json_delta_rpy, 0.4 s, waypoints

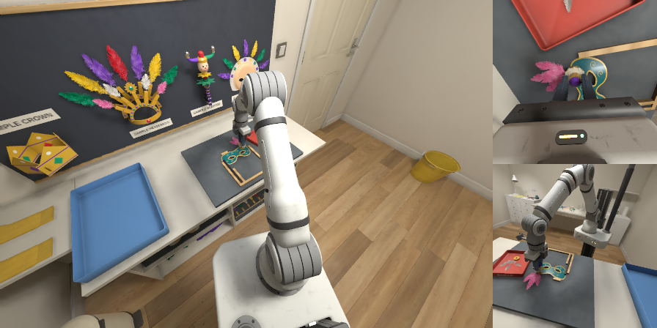R 679 -9 71, 0 0 -100, -96 -30 0, 25. Camera -2 132 708, 62 -15 -77, -24 -97 0

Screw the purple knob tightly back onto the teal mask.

{"arm": {"position": {"x": -0.2, "y": 0.1, "z": -0.3}, "rotation": {"roll": 0.0, "pitch": 0.0, "yaw": -53.2}, "grip": 0.13}}
